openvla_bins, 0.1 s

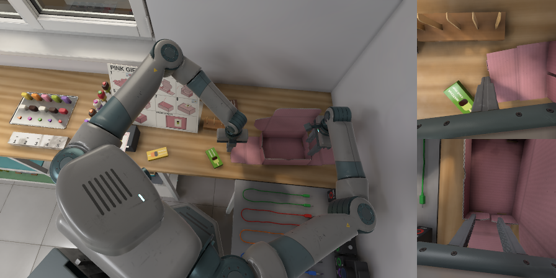R 462 36 1066, 1 45 89, 7 -89 45, 54. L 99 47 1125, -1 43 90, 100 2 1, 0. Base. Camera 1056, 0 -43 -90

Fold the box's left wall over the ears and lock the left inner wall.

128 128 128 128 128 128 107 132 125 121 128 128 128 1 128 128 128
